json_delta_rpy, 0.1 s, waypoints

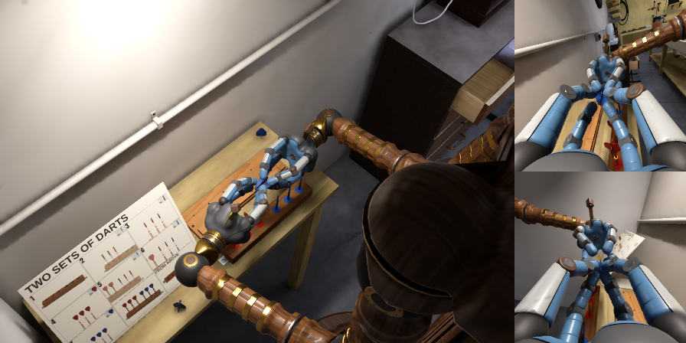R 539 -3 218, -7 100 4, 78 9 -62, 7, tips 0 -17 177, 17 0 177, 1 9 178, -11 -1 178. L 533 51 234, 24 -96 -12, -80 -27 53, 24, tips 0 22 179, 22 0 179, 0 -22 179, -21 0 179. Base. Camera 46 576 1431, 37 -40 -84, -70 -71 3

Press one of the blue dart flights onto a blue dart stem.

{"right": {"position": {"x": -5.8, "y": -6.6, "z": -7.1}, "rotation": {"roll": -21.6, "pitch": 17.4, "yaw": -7.8}, "grip": 0.00, "thumb": {"thumb_x": 0.0, "thumb_y": 5.5, "thumb_z": -3.0}, "index": {"index_x": -7.5, "index_y": 2.0, "index_z": -4.0}, "middle": {"middle_x": -4.0, "middle_y": -15.5, "middle_z": -9.5}, "ring": {"ring_x": 15.0, "ring_y": 4.1, "ring_z": -9.0}}, "left": {"position": {"x": -48.4, "y": -6.1, "z": 2.6}, "rotation": {"roll": -2.5, "pitch": 2.8, "yaw": 3.5}, "thumb": {"thumb_x": 0.0, "thumb_y": -0.5, "thumb_z": 0.0}, "index": {"index_x": -0.8, "index_y": 0.0, "index_z": -0.8}, "middle": {"middle_x": 0.4, "middle_y": 0.7, "middle_z": 0.0}, "ring": {"ring_x": -0.4, "ring_y": 0.1, "ring_z": 0.2}}, "base": {"forward": 0.3, "left": -0.2, "turn_left": 0.0}}
